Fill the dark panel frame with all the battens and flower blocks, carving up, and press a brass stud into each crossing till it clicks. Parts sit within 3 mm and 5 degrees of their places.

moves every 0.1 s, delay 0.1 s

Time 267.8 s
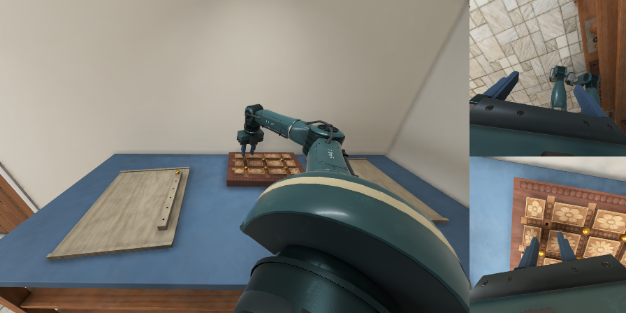C530 R514596426492598519593500537036e560546351 L405584209500600500555500584110e405542135 E443530

R440498482
R441499482
R440499482
R440499482
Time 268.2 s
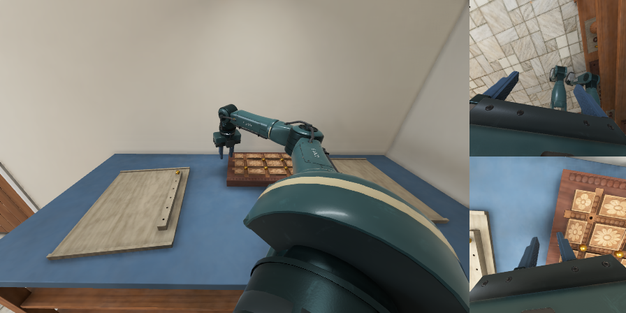C530 R488595418492598519593500537036e549547355 L405584209500600500555500584110e405542135 E443530

R440500483
R440501482
R441501482
R443502483
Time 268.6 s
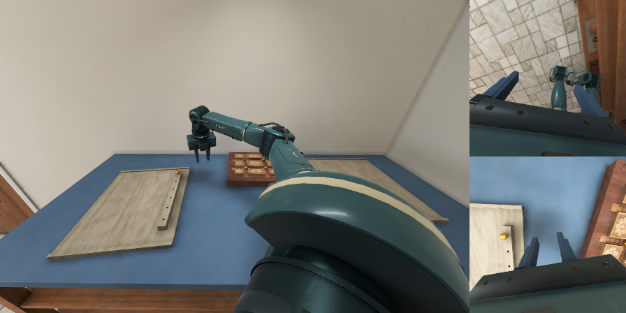C530 R462595411492598519593500537036e531549358 L405584209500600500555500584110e405542135 E443530

R447503484
R455504487
R465504490
R479505494
